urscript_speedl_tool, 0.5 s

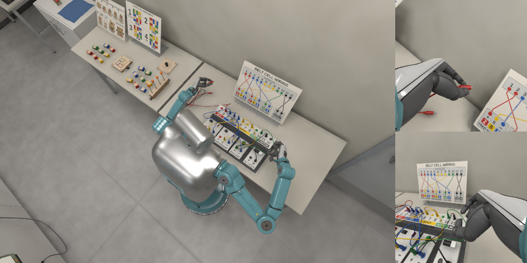R 264 1326 445, -51 70 50, 70 0 72, 9, tips 17 30 106, 18 64 108, 7 44 75. L -84 1347 956, 95 27 13, 12 3 -99, 1, tips 15 -35 124, 17 -57 126, 6 -45 63. Base. Camera 2387, -12 91 39, 99 13 0

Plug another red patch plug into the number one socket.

speedl(in_tool([0.000, 0.000, 0.000, 0.00, 0.00, 0.00]), a=5) # right
rq_move(232) # right
set_thumb([0.000, 0.000, 0.000]) # right
set_index([0.000, 0.000, 0.000]) # right
set_middle([0.000, 0.000, 0.000]) # right
speedl(in_tool([0.191, -0.011, -0.100, -0.16, 0.16, 0.09]), a=5) # left
rq_move(254) # left
set_thumb([0.002, 0.003, 0.002]) # left
set_index([0.000, -0.002, 0.000]) # left
set_middle([0.000, 0.000, 0.000]) # left
set_base([0.000, 0.000, 0.000])
